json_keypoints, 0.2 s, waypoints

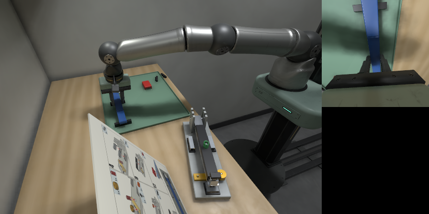R 772 -174 36, 5 -17 -98, 100 -2 5, 28. Camera 801 447 469, -26 -74 -62, -94 35 -2
{"arm": {"points": [766.9, -154.0, 154.2, 748.6, -174.1, 34.9, 796.2, -174.9, 37.2]}}

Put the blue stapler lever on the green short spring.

{"arm": {"points": [765.7, -152.3, 182.0, 752.1, -173.2, 63.0, 791.3, -174.1, 65.1]}}
